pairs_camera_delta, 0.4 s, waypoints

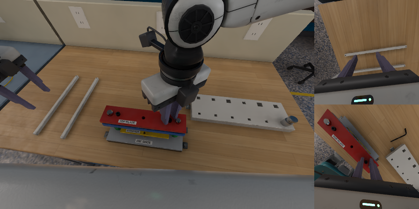R 36 36 355, -1 55 83, 85 -44 30, 22. L -449 -28 454, 0 56 83, 14 -82 55, 73. Camera 450, 0 -56 -83

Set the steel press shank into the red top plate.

R: position x=+12 y=-13 z=-17 rotation rx=+0.0 ry=-0.1 rz=-0.1 grip=+22 | L: position x=+0 y=+0 z=+0 rotation rx=-0.3 ry=+0.2 rz=+0.2
